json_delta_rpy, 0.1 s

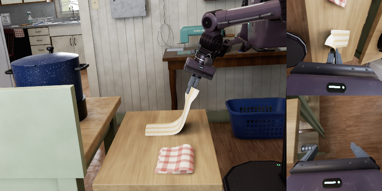R 403 -121 794, 56 0 -83, 0 -100 0, 110. L 425 310 879, 40 0 -92, 92 1 40, 3. Camera 449 1464 1224, 13 -95 -29, -99 -11 -8

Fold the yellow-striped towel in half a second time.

{"left": {"position": {"x": -13.1, "y": -0.1, "z": -10.2}, "rotation": {"roll": 0.0, "pitch": -0.6, "yaw": 0.0}, "grip": 0.00}}
